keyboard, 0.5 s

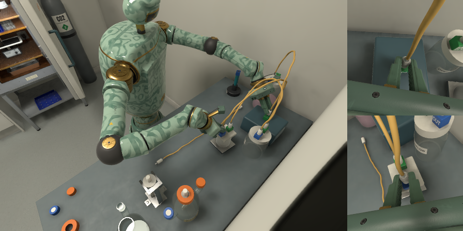R 173 620 477, 66 71 26, 38 0 -93, 14. L 412 623 576, 33 70 -64, -88 -1 -47, 14. Base. Camera 772, -5 74 67, 100 6 0

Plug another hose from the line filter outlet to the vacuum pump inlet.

R> f6 w1 x14 L> f6 x14
